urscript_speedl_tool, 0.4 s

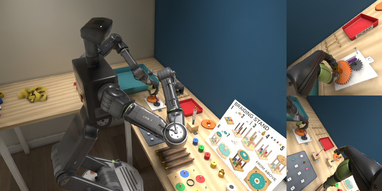R 153 704 999, 1 100 1, 62 -1 79, 96, tips 15 -12 123, 23 106 124, 6 106 125, -10 40 66, -21 39 60. L 63 917 1353, -1 100 -2, -88 -1 -47, 17, tips 14 -30 124, 23 -62 125, 7 -61 124, -10 -40 62, -21 -40 56. Base. Camera 983, -1 57 82, 100 1 0

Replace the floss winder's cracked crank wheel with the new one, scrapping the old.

speedl(in_tool([-0.002, 0.000, 0.001, 0.00, 0.00, 0.00]), a=5) # right
rq_move(0) # right
set_thumb([0.000, 0.000, 0.000]) # right
set_index([0.000, 0.000, 0.000]) # right
set_middle([0.000, 0.000, 0.000]) # right
set_ring([0.000, 0.000, 0.000]) # right
set_little([0.000, 0.000, 0.000]) # right
speedl(in_tool([0.001, 0.000, 0.000, 0.00, 0.00, -2.22]), a=5) # left
rq_move(251) # left
set_thumb([0.003, -0.001, -0.002]) # left
set_index([0.000, 0.000, 0.000]) # left
set_middle([0.000, 0.000, 0.000]) # left
set_ring([0.000, 0.000, -0.004]) # left
set_little([-0.001, 0.001, -0.006]) # left
set_base([0.000, 0.000, 0.000])
